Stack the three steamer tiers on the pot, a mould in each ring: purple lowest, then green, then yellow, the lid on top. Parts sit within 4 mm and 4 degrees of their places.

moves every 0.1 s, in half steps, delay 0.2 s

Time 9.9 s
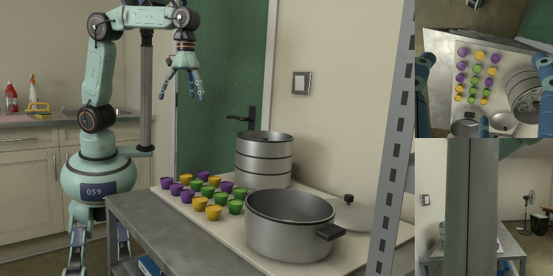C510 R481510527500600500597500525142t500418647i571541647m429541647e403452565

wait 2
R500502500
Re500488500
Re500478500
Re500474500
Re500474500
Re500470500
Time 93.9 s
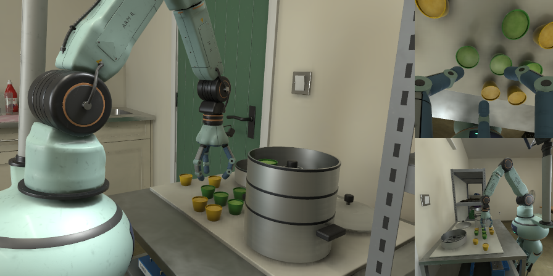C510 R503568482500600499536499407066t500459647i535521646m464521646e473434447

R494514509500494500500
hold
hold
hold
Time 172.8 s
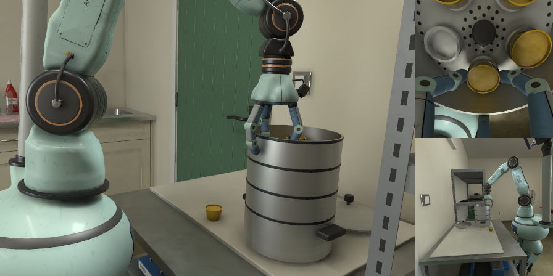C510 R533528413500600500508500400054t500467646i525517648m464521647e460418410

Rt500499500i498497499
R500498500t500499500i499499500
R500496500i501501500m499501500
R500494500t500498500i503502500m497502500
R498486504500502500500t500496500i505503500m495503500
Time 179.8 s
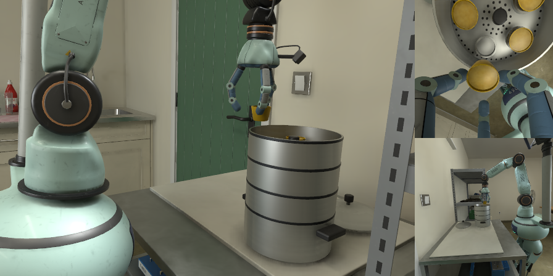C510 R530512435499600500424500435054t500466647i525516648m464521647e454417413

R502518499
hold
hold
hold
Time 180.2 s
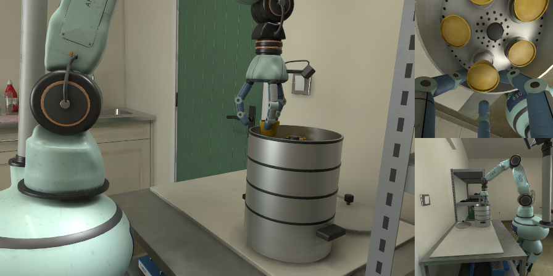C510 R532518434500600500422500438054t500466647i525516648m464521647e457417414

R500516500
R500534500
R501538502
R500534500
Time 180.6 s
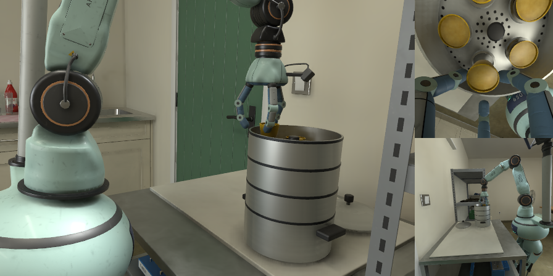C510 R532521434500600500422500438054t500466647i525516648m464521647e458418414

R500526500
R500518500
hold
hold
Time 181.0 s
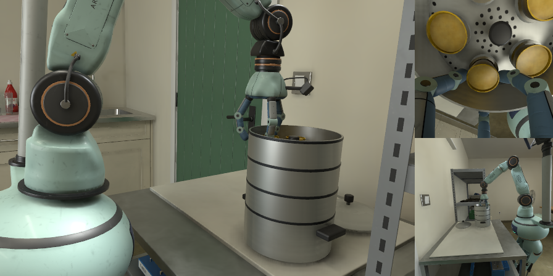C510 R532527434500600500422500438054t500466647i525516648m464521647e461419415

hold
Rt500500499i499498500
R500498500t500501500i499500500
R500496500t500498500i502501500m498501500
R500492500t500496500i504502499m496502500
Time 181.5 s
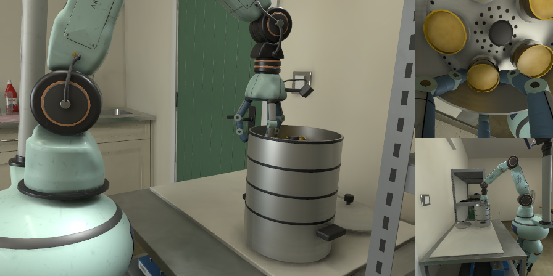C510 R532528434500600500422500438055t500466647i526516648m464521647e461419415

R500484500t500493500i512506499m494503500
R502474499i510505499m498501500
R506456501t500497500i507503499m502499500
R515442505i502500499m504498500
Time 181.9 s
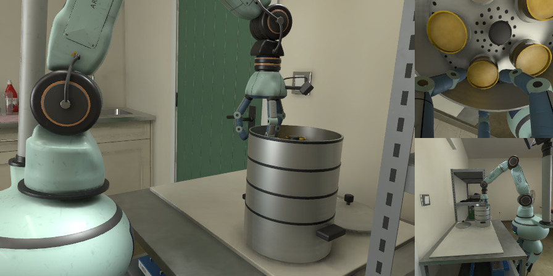C510 R532525434500600500422500438066t500461647i532520648m461523647e460418414

R532444513
R554454520500498500500
R577474527500496500500
R592490531
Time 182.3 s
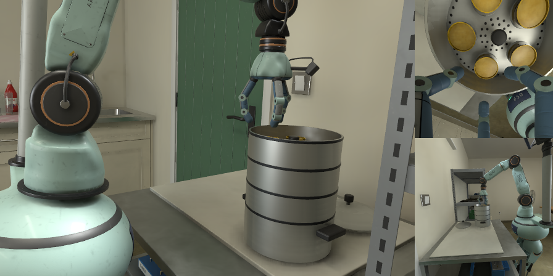C510 R537513436500600500422500438067t500459647i536521647m463521647e461419415

R598500534500496500500
R597504535500496500500
R590518532
R584534531502496499500
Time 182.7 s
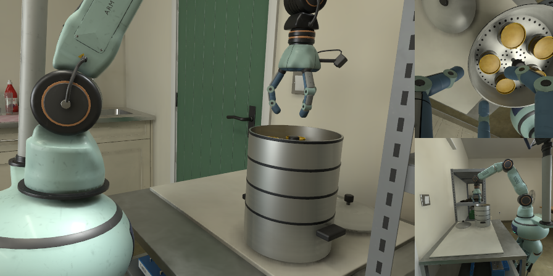C510 R557511443500600500424500435067t500459647i536521647m464521647e479428420

R574556526
R562574522501498497500
R555586519501498497500
R550590518
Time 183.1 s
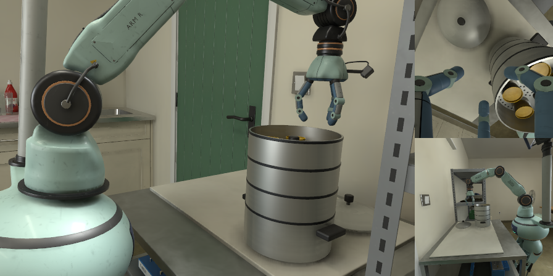C510 R575520449499600500425499434067t500459647i536521647m464521647e496441425

R550592518499498498500
R551592520
R551592520502498499500
R550592518
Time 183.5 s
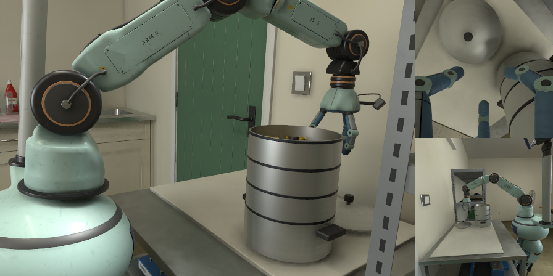C510 R586540454499600499426499433067t500459647i536521647m464521647e508458429

R545584514501498497500
R539572513
R527550509
R516530506
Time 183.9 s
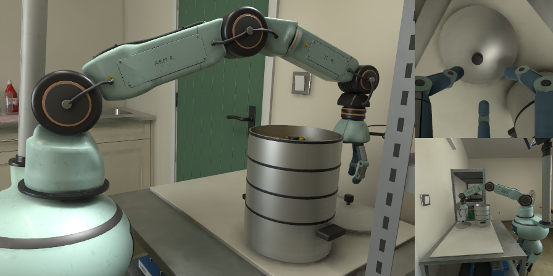C510 R597559457500600500427500432067t500459647i536521647m464521647e517478432

R508512502
R503504501
hold
hold
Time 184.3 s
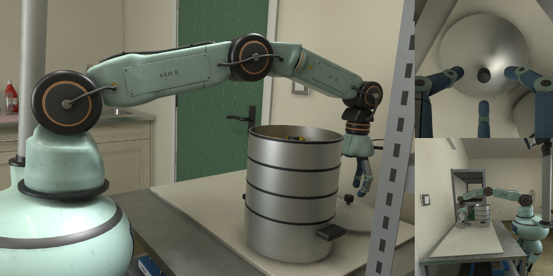C510 R600564458500600500427500432067t500459647i536521647m464521647e519484433

R500512500t500506500i495497500m506497500
R500524500t500512500i490494500m511494500
R500530500t500512500i490494500m511494500
R500528500t500503499i496497499m504497499
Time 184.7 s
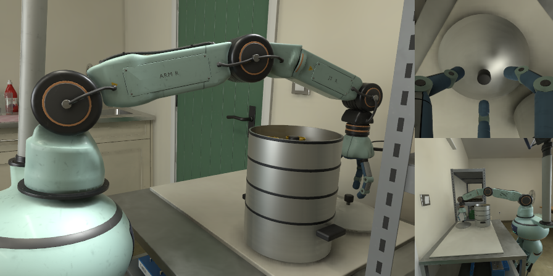C510 R600567459500600500427500432058t500464647i532519647m468519647e519485433

R500522500t500510497i487492496m513492496
R500514500t500504499i496498499m504497499
R500506500t500511497i488493496m512493495
Rt500497502i503502502m497502502
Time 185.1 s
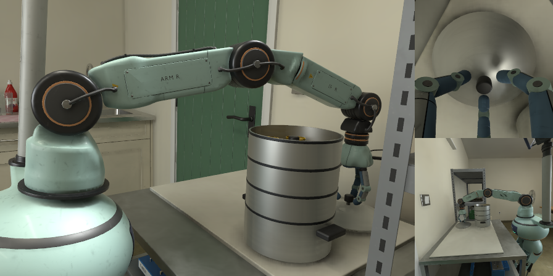C510 R600572459500600500427500432033t500475645i521512645m479512645e520487433

Rm496503502
hold
Rt500505500i497498501m503498501
Rt500512500i490494500m510494500
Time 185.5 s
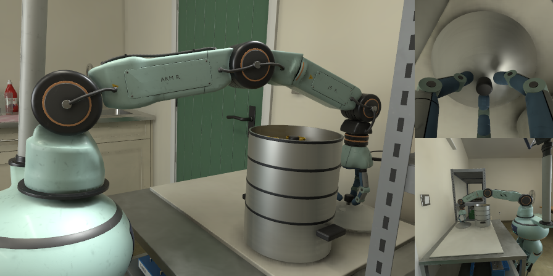C510 R600572459500600500427500432038t500472647i523513646m477513646e520487433

Rt500513500i490494500
Rt500506500i495497500m505497500
Rt500506497i492495496m508495496
Rt500513492i482490488m518489488
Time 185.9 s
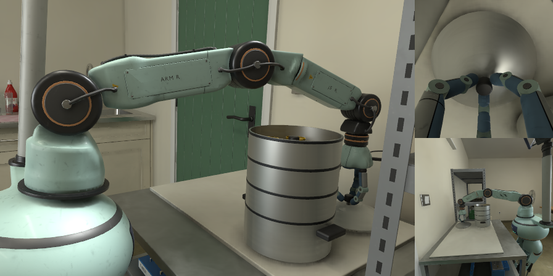C510 R600572459500600500427500432021t500482648i516509647m484509647e520487433

Rt500520488i474485481m526485481
Ri475486483
R500496500i476486484m525486483
R500486500
R497472499
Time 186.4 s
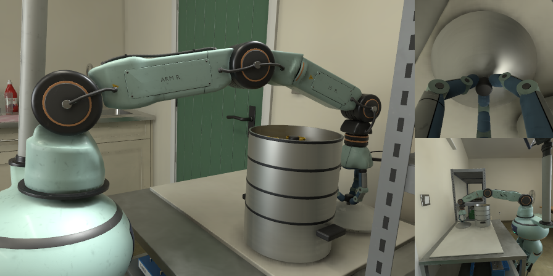C510 R600572459500600500427500432017t500484646i514508646m486508646e520487433

R495448496
R492426495
R491404494
R488396493
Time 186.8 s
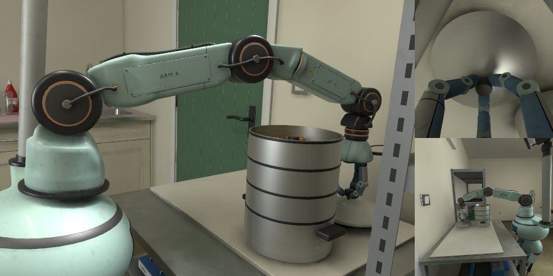C510 R599564458500600500427500432017t500484646i515508646m486508646e518480432

R488392493
R490390492
R490390492
R488392493
